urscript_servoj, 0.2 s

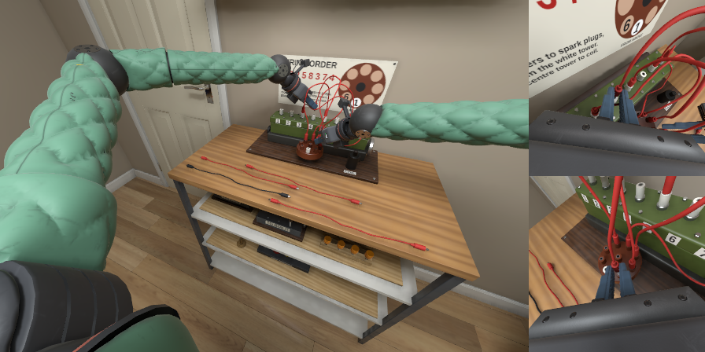R joints 106 30 -107 110 64 -36 48, 796 107 958, 48 58 -65, 77 -64 0, 10. L joints 110 48 -108 95 108 -37 -8, 931 176 1036, 49 -57 -66, -76 -65 0, 10. Torso joints 535. Base. Camera 142 37 1304, 70 32 -64, 41 -91 0
servoj([1.8514, 0.5261, -1.8728, 1.9278, 1.1206, -0.6291, 0.8385]) # right
rq_move(231) # right
servoj([1.9266, 0.8359, -1.8904, 1.6664, 1.8929, -0.6413, -0.1318]) # left
rq_move(231) # left
set_torso([0.535])
set_base([0.000, 0.000, 0.0000])

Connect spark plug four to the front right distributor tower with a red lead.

servoj([1.8504, 0.5263, -1.8727, 1.9285, 1.1186, -0.6292, 0.8397]) # right
rq_move(254) # right
servoj([1.9251, 0.8362, -1.8902, 1.6660, 1.8934, -0.6407, -0.1325]) # left
rq_move(255) # left
set_base([0.000, 0.000, -0.0001])
